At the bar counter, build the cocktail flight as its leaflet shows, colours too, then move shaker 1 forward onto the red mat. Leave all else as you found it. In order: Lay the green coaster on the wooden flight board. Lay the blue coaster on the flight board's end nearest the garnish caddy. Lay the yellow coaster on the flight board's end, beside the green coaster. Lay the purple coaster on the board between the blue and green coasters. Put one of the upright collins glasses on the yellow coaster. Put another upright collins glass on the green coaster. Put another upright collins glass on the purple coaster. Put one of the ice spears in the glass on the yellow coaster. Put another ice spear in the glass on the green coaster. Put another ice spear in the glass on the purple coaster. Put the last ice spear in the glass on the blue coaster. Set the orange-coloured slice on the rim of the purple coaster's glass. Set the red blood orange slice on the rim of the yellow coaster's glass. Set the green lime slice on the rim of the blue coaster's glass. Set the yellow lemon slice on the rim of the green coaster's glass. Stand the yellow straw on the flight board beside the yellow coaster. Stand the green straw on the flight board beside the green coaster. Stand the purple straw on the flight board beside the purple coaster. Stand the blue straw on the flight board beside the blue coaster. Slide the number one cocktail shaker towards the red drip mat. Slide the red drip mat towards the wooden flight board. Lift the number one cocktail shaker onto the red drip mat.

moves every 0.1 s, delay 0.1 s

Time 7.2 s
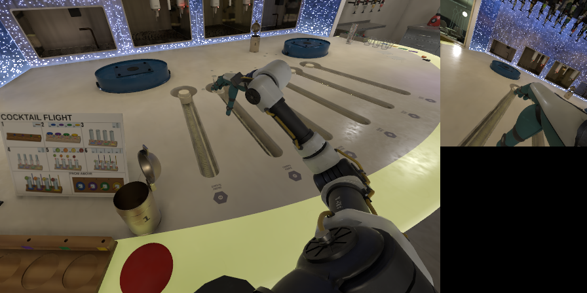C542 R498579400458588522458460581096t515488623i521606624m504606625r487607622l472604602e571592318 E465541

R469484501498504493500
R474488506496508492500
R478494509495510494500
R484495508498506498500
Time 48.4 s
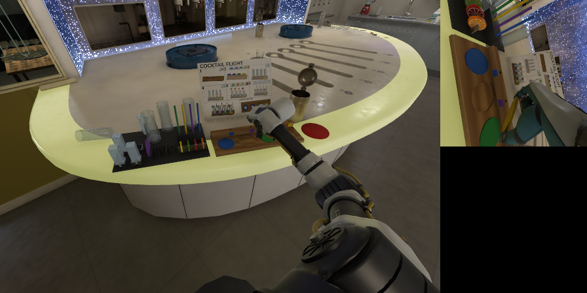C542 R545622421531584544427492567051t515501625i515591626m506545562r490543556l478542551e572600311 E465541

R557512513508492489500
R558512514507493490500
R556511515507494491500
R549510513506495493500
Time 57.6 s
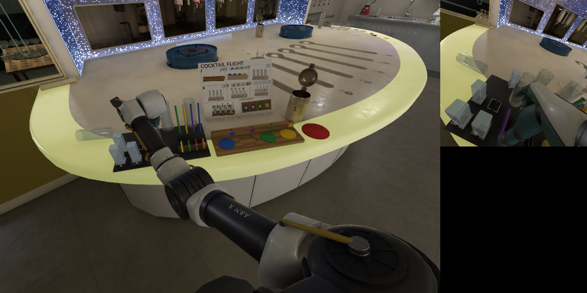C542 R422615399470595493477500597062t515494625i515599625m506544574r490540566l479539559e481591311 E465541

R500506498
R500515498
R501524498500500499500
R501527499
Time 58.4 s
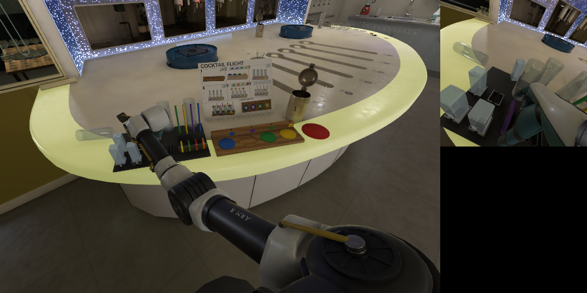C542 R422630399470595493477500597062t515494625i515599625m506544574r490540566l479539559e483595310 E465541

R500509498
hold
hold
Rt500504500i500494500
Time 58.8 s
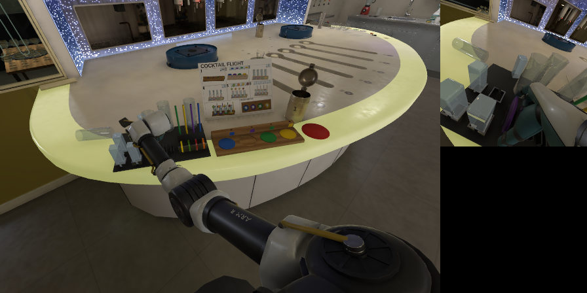C542 R422634399470595493477500597062t515494625i515599625m506544574r490540566l479539559e483596309 E465541

Rt500510500i500488500
Ri500489500
Rt500509499i500503500
Rt500501500i500498500
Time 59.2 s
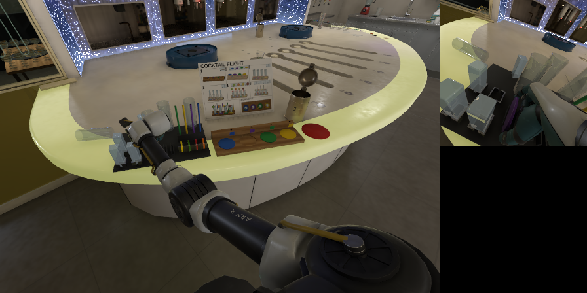C542 R422634399470595493477500597052t515500625i515591625m506544574r490540566l479539559e483596309 E465541

Rt501504501i501491501m500500498r500501498l500501499
Rt500505502i501484501m500500497r500500497l501500497
Rt501509501i501488501m500500497r500500497l501501497
R500499498t500512500i500489500m500500497r500500497
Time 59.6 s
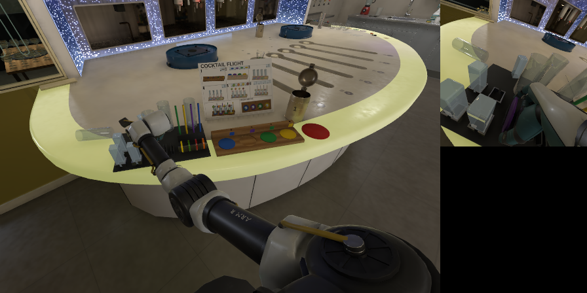C542 R422634399470595493477500597052t515500625i515590626m506544571r490540564l479539557e483596309 E465541

Rm500500497r500500497l501501498
Rm500500497r500500497l500500498
Rm500500497r500500497l500500498
R500492499
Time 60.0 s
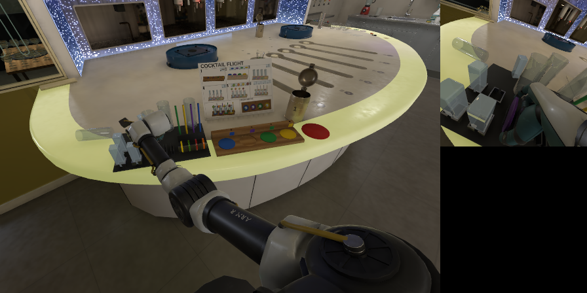C542 R422634399470595493477500597051t515501625i515590625m506544568r490540560l479540554e483596309 E465541

R500482499m500500497r500501497l500501498
R500470499
R500463498
R500463498t501511501m500501498r499501499l500501499
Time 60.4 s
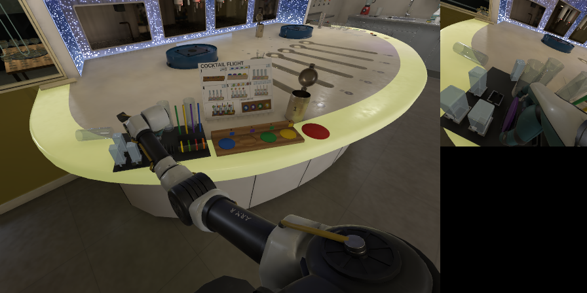C542 R423627399470595493477500597051t515501624i515590625m506544564r490541557l479541552e483595310 E465541

R499469499
R504477500501498498500
R512483501503497496500r500502499
R527489503505495493500
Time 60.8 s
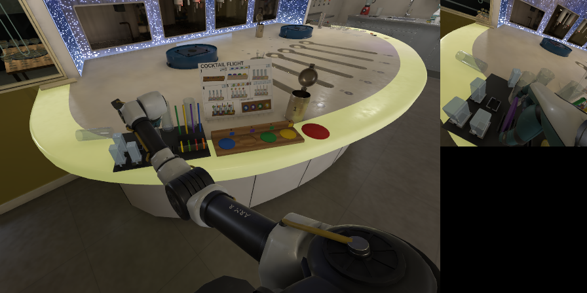C542 R424616399472596493476499597052t515501625i515590625m506545563r490542556l478542551e482591311 E465541

R540492505506493491500
R551493507507491489500
R556495508508490488500
R557497508509490488500
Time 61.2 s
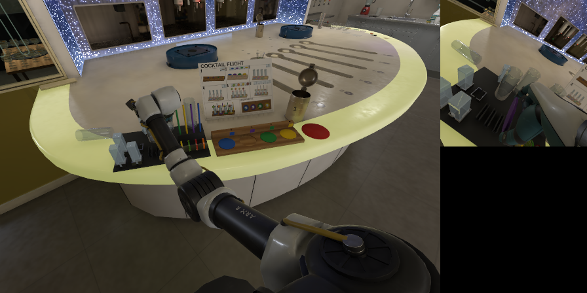C542 R440614402484599500466495594052t515501625i515590625m506545563r490543556l478542551e487596312 E465541

R557499508510490487500
R557501507510489486500
R557502507510489486500
R556504507510489486500
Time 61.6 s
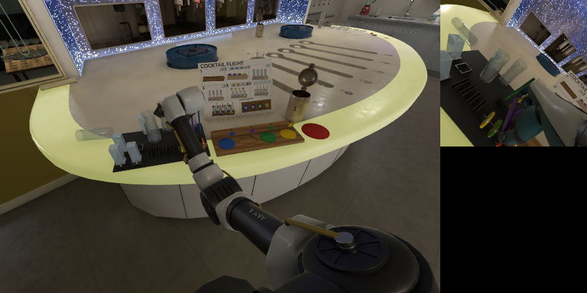C542 R463614406501599512452490587052t515501625i515590625m506545563r490543556l478542551e500604314 E465541

R556506508510489485500
R556508508510488485500
R556509508510489486500
R556510507510489487500
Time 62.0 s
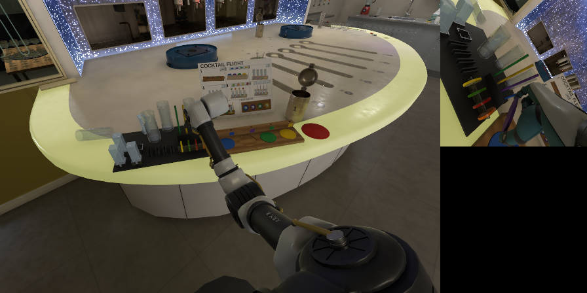C542 R486617410517595527437490577052t515501625i515590625m506545563r490543556l478542551e516611315 E465541

R556511508509489486500
R556512509509490487500
R556513510509490487500
R554514509509491489500t499511501
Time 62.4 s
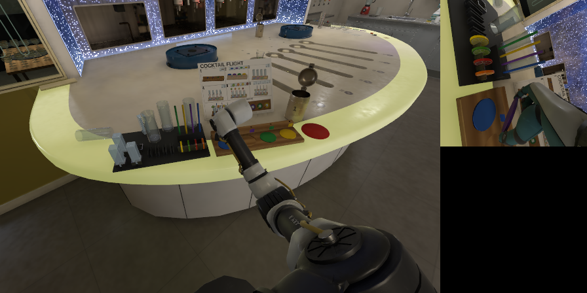C542 R509622414529586542425494566052t515501625i515590625m506545563r490543556l478542551e537614313 E465541

R553515510508491489500
R546514508507493491500
R534511507506494493500
R520510503504496495500
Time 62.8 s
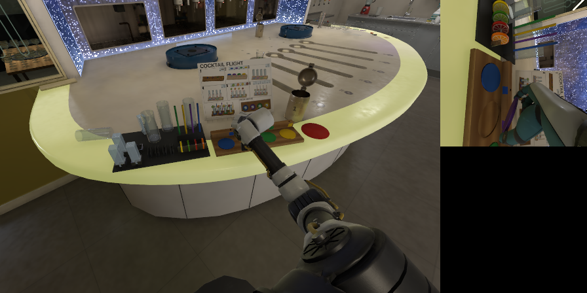C542 R528628419535577554417498556052t514501625i515590625m506545563r490543556l478542551e557612310 E465541

R509512501
R502510499
R499505499
hold
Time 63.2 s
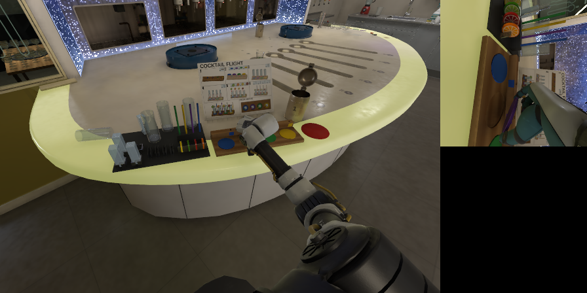C542 R532633420536574556416500554052t514501625i515590625m506545563r490543556l478542551e562611308 E465541

hold
hold
hold
hold
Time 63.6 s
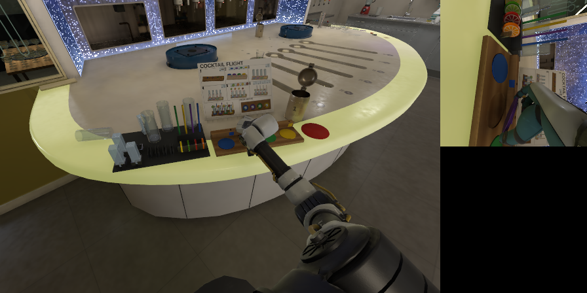C542 R532633420536574556416500554052t514501625i515590625m506545563r490543556l478542551e561611308 E465541

hold
hold
R498504500
R496510500
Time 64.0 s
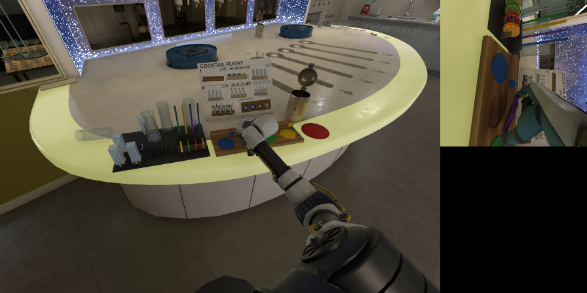C542 R532633420536574556416500554052t514501625i515590625m506545563r490543556l478542551e561611308 E465541

R497511500
R498506500
R500504500
R500504499t501511501
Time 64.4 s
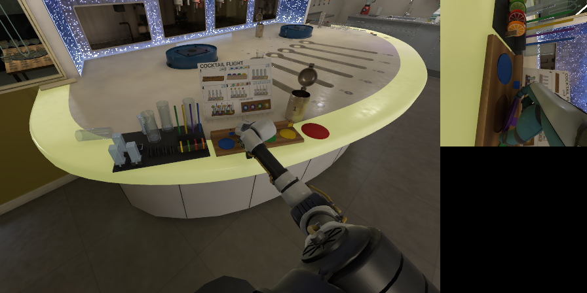C542 R531637421536574556416500554052t514501625i515590625m506545563r490543556l478542551e559613307 E465541

R500504499
R500504499
R500503499
hold
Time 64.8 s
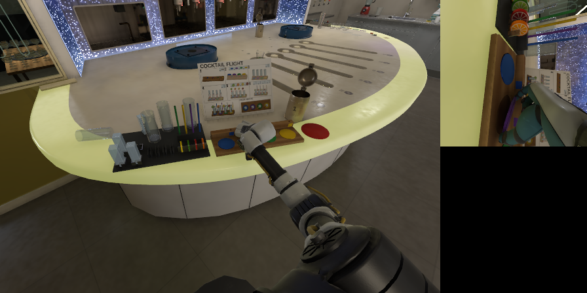C542 R531639421536574556416500554052t515500625i515590625m506545563r490543556l478542551e558614307 E465541

hold
hold
Rt500509501i501492501
Rt500503500i500497500
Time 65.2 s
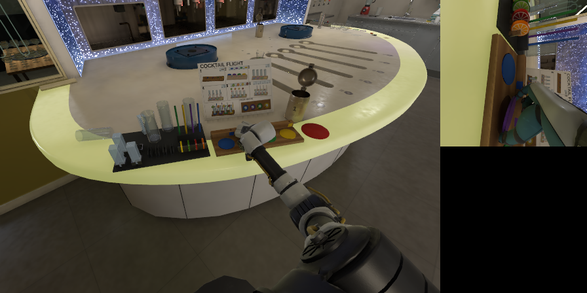C542 R531640421536574556416500554052t515500625i515590625m506545563r490543556l478542551e558614307 E465541

Rt500499500i500501500
Rt500497500i500503500
Rt500495500i500505500
Rt500494500i500508500m500499505r500498503l501498502
